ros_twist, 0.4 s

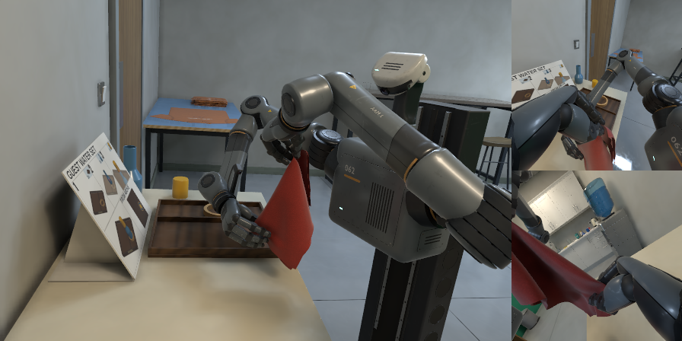R 361 -83 124, -63 70 -34, 75 67 -1, 0, tips 17 39 124, 24 52 125, 6 50 125, -13 47 121. L 322 -61 334, -61 -22 -76, -36 93 1, 0, tips 16 -38 124, 24 -50 125, 6 -49 125, -13 -48 121. Base. Camera 850 667 543, -49 -82 -28, -87 49 9

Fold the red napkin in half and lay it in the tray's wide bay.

right_twist: {linear: {x: 0.000, y: 0.000, z: 0.000}, angular: {x: 0.00, y: 0.00, z: 0.00}}
right_gripper: {position: 0.000}
right_thumb: {thumb_x: 0.000, thumb_y: 0.000, thumb_z: 0.000}
right_index: {index_x: 0.000, index_y: 0.000, index_z: 0.000}
right_middle: {middle_x: 0.000, middle_y: 0.000, middle_z: 0.000}
right_ring: {ring_x: 0.000, ring_y: 0.000, ring_z: 0.000}
left_twist: {linear: {x: 0.000, y: 0.000, z: 0.000}, angular: {x: 0.00, y: 0.00, z: 0.00}}
left_gripper: {position: 0.000}
left_thumb: {thumb_x: 0.000, thumb_y: 0.000, thumb_z: 0.000}
left_index: {index_x: 0.000, index_y: 0.000, index_z: 0.000}
left_middle: {middle_x: 0.000, middle_y: 0.000, middle_z: 0.000}
left_ring: {ring_x: 0.000, ring_y: 0.000, ring_z: 0.000}
cmd_vel: {linear: {x: 0.000, y: 0.000}, angular: {z: 0.000}}
